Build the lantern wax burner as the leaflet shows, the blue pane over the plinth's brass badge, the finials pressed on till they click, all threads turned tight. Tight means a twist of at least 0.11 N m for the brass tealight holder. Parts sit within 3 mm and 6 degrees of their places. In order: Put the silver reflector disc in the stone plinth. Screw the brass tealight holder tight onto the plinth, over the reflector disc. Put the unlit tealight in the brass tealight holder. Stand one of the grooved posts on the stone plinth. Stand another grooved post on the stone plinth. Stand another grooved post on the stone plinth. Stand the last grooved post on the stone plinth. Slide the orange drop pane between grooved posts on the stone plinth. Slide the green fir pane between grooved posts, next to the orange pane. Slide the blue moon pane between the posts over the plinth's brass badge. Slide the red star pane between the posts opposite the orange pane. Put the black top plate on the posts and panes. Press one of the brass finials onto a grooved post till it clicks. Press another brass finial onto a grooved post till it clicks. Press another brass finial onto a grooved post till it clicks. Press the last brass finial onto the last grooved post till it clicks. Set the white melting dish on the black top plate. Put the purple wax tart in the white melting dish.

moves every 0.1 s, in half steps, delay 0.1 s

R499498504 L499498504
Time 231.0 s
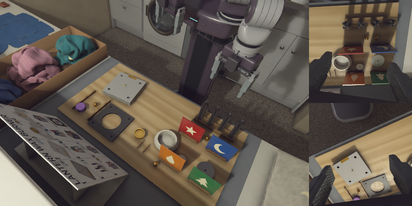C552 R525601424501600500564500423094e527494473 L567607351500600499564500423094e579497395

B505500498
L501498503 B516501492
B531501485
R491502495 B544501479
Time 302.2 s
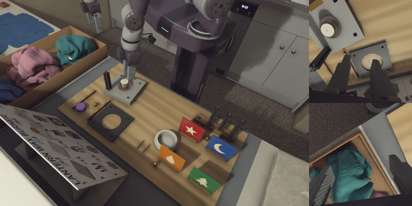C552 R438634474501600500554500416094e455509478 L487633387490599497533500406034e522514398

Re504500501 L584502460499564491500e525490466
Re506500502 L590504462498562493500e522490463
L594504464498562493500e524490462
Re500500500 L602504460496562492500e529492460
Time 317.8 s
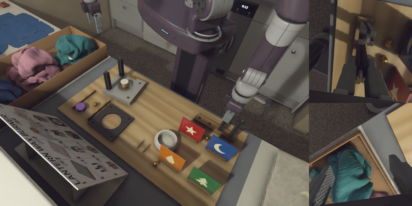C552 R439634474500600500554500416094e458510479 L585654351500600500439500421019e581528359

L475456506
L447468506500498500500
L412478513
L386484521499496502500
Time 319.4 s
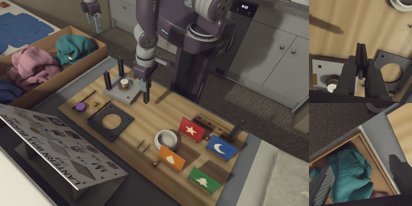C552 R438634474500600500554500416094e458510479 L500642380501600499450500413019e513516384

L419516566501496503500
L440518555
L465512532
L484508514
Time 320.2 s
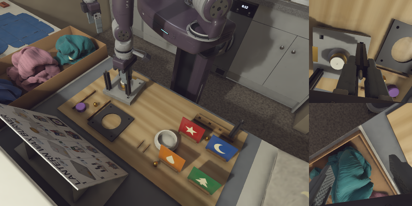C552 R438634474500600500554500416094e458510479 L482646393500600500452500412019e498521397

hold
hold
hold
L505498498
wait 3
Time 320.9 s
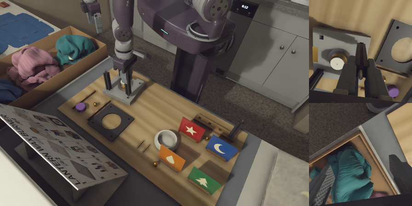C552 R438634474500600500554500416094e458510479 L482646393500600500452500412019e498521396

L500502500
L500504500
L501508498
L501508498
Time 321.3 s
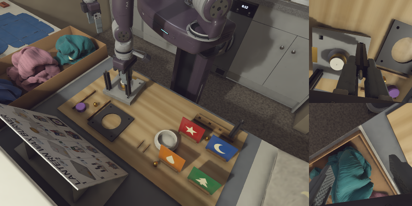C552 R438634474500600500554500416094e458510479 L482647393500600500452500412019e498521396

L501508498
L502508501
L502510501
L503508499
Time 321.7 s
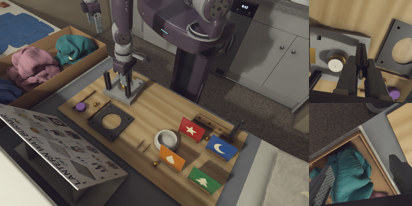C552 R438634474500600500554500416094e458510479 L482649393500600500452500412019e497523396

L503508499
L502508501
L502508501
L502506501
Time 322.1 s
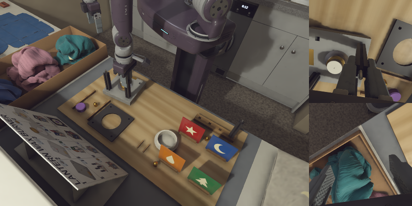C552 R438634474500600500554500416094e458510479 L482651393500600500452500412019e495525396

L503504499
hold
hold
hold
L502498501500500500515
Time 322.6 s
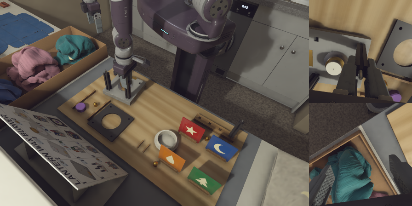C552 R438634474500600500554500416094e458510479 L482652393500600500452500412019e495527395

hold
hold
hold
L502490501
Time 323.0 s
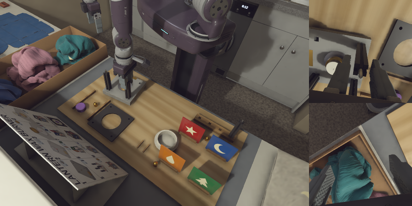C552 R438634474500600500554500416094e458510479 L482652393500600500452500412034e495527396

L502476501
L503458499
L503446499
L514448490
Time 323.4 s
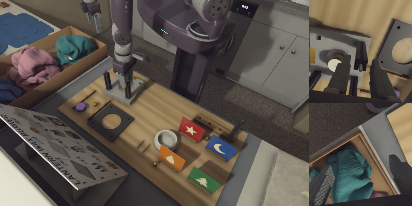C552 R438634474500600500554500416094e458510479 L482647393500600500452500412034e497522396

L532462475
L559476455499502497500
L586484439
L604488431499504496500
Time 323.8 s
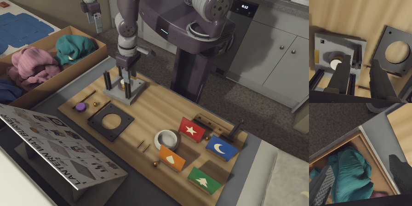C552 R438634475501600500554500416094e458510479 L488639388500600500452500413034e505514393

L609492433498504495500
L612494436496504494500
L612494438496504494500
L615496441496504492500
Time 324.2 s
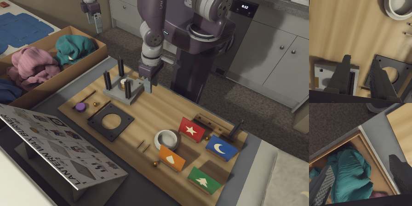C552 R438634474501600500554500416094e458510479 L511637373502600499449500414034e519512381

L616498444495506492500
L617498447495506492500
L618498449495504492500
L619498452494504494500
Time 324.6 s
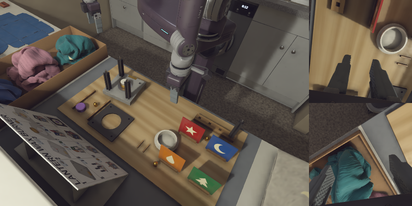C552 R439634474501600500554500416094e458510479 L536637361506600497446500416034e538512375

L620500456494506494500
L623500459495506492500
L624502462495504492500
L626504464495504492500
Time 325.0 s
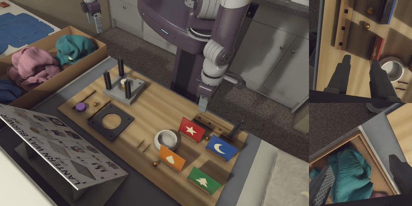C552 R439634474500600500554500416094e458510479 L561638351509599493443500418034e556514372

L626506469
L614510478496502494500
L593514483498502495500
L563512491498502495500
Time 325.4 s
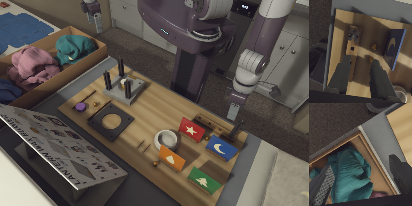C552 R439634474500600500554500416094e458510479 L587640345512599491441499419034e573517368

L532508494
L511502498
hold
hold
